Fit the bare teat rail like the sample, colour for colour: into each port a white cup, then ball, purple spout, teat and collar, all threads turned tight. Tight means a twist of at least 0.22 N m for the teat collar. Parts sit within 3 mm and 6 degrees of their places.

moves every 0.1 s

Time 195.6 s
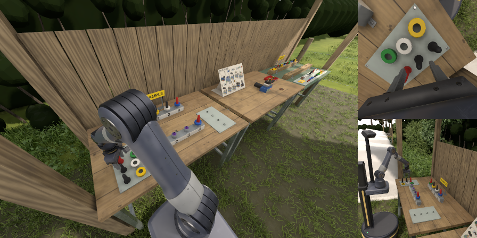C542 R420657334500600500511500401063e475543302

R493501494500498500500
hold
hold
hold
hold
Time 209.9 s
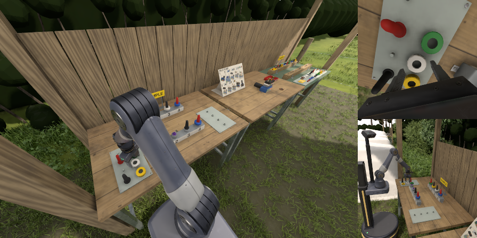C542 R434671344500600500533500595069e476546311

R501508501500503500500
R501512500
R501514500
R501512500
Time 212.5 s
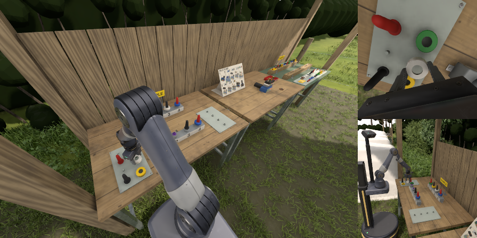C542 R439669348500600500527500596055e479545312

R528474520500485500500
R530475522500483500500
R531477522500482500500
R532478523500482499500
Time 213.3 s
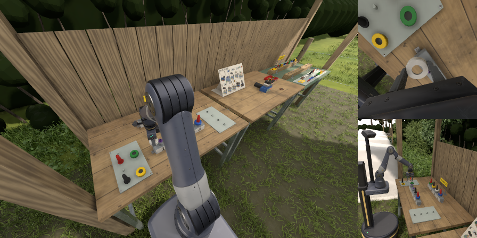C542 R465650367500600500474500597055e498537311

R531485523500481500500
R532486523500482499500
R532486523501482499500
R531488522501482500500
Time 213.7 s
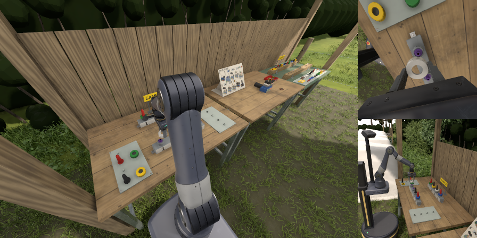C542 R479643378500600500448500586055e504537313

R531489522500482500500
R532490523500481500500
R531491523500481500500
R531493523500482500500
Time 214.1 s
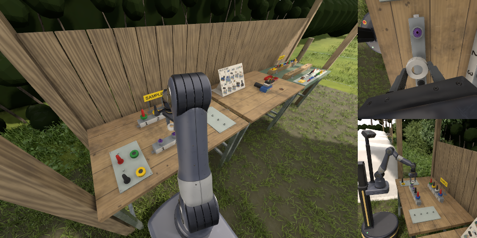C542 R493639388500600500426500567055e509538317

R532495523500482500500
R531496522500482500500
R530497522501482500500
R528499520501484499500
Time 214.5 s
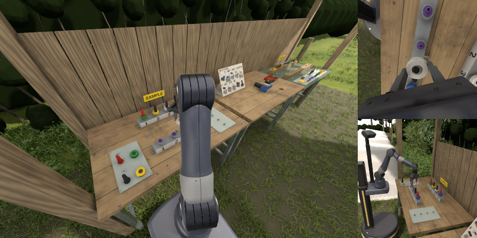C542 R506637398500600500411500545055e514541323

R525501517500486499500
R520502514500488500500
R516502511500490500500
R511502508500493500500
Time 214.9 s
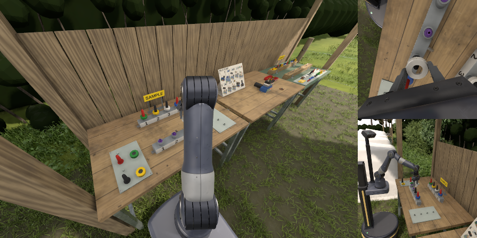C542 R515638405500600499404500527055e517544328

R507501505501496500500
R504501502
R502500500500499500500
hold
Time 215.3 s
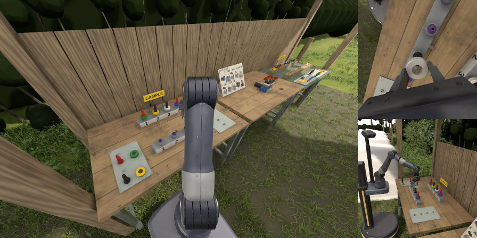C542 R518639406500600500403500523055e518545329

R500499499
hold
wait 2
R499499498
hold
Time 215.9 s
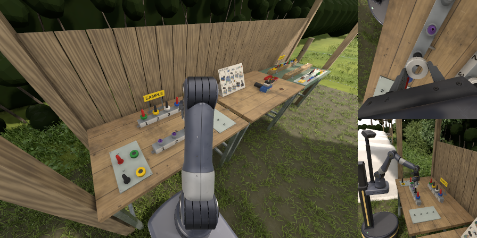C542 R517638406500600500403500523055e518545329

hold
hold
R500503499
R500507500
R500512500
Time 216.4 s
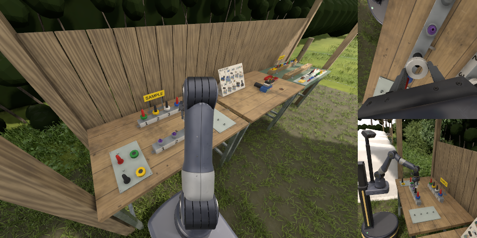C542 R517640406500600500403500523055e518545330

R500517499
R500523499
R500526499
R500525499
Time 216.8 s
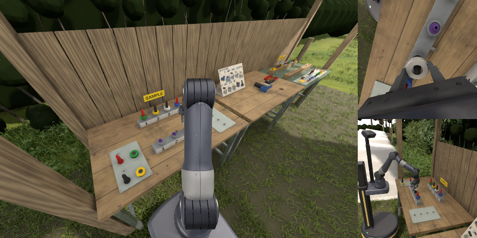C542 R517650406500600500403500523055e518548333

R501522500
R501518500
R500515499
R500510499
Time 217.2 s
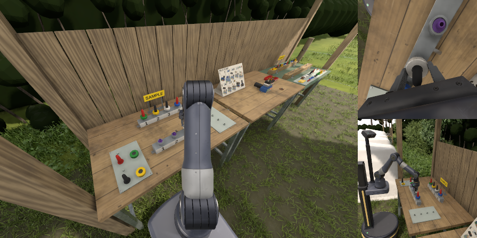C542 R517659406500600500403500523055e518551337

R500506499
R500503499
hold
hold
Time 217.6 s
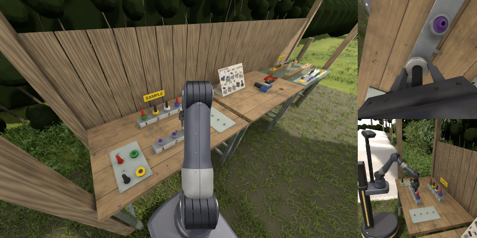C542 R517660406500600500403500523055e518552338

R500501499500507500500
R500501499500516500500
R500502499500532500500
R500502499500546500500
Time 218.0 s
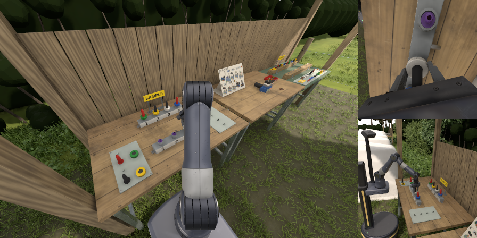C542 R509658407500600500416500555055e511550338

R500502499500553500500
R500502499500554500500
R500502499500554500500
R500502500500555499500
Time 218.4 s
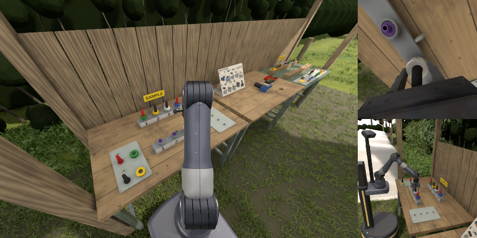C542 R509658407500600500482500598055e511550338

R500502500500555499500
R500502500500554500500
R500502500500555500500
R500502500500554500500
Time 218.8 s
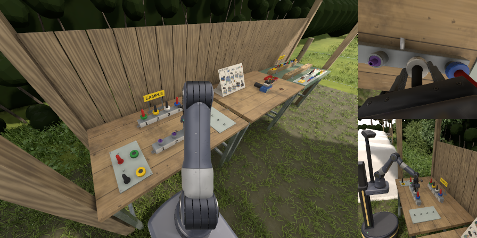C542 R509658407500600500559500580055e511550338

R500502500500554500500
R500502500500554500500
R500502501500554500500
R500502501500554500500
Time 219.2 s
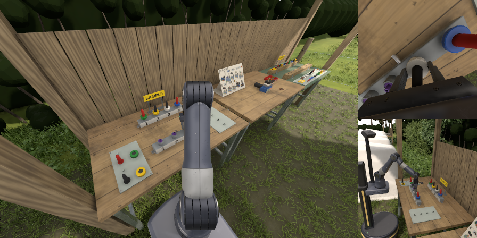C542 R509658406500600500599500511055e511550338

R500502501500554499500
R500502501500554499500
R501502501500555499500
R501502501500555499500
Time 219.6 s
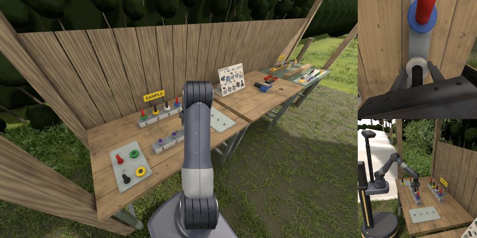C542 R509658407499600500577501436055e511550338

R501502501500554499500
R501502500500554499500
R501502500500555499500
R501502500500555500500
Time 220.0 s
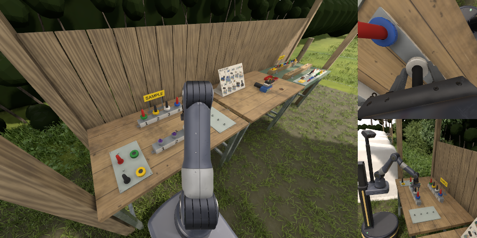C542 R509658407500600500506500400055e511549338

R501502500500555500500
R501502500500554500500
R501502500500554500500
R501502500500555500500
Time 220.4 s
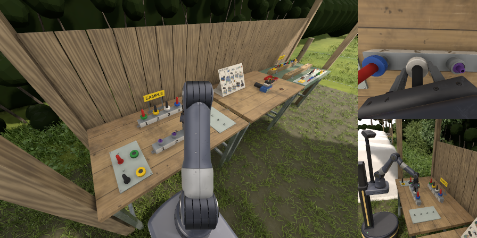C542 R517661406500600501431500428055e518552338

R501502499500554500500
R501502499500551500500
R501501499499532500500
R501501499499512500500
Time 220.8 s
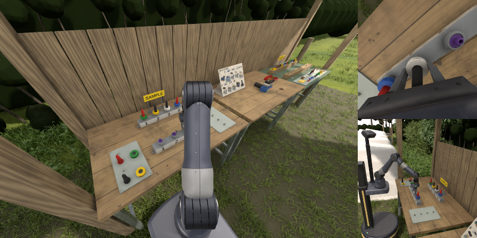C542 R517661406500600500402500478055e518552338

hold
hold
R501501499500492500510
R501501499500481500508
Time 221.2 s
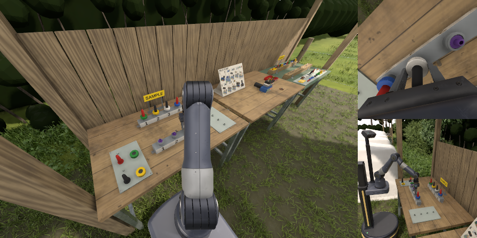C542 R517661406500600500404500471059e518552338

R501501499500467500500
R500500499500455500500
R500499499500449500500
R500499500500448500500
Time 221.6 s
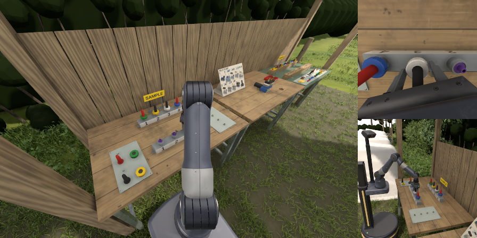C542 R517661406500600500444500417063e518552338

R500499500500449500500
R500499499500448500500
R500499499500448500500
R500499499500449500500
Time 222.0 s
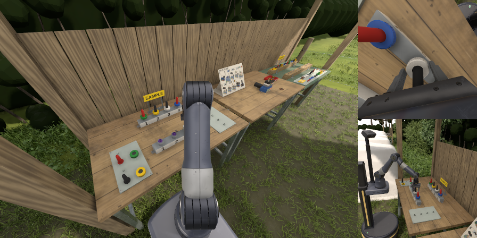C542 R517661406500600500519500402063e518552338

R500499499499449500500
R500499499499449500500
R500500499500448500500
R500500499500448501500
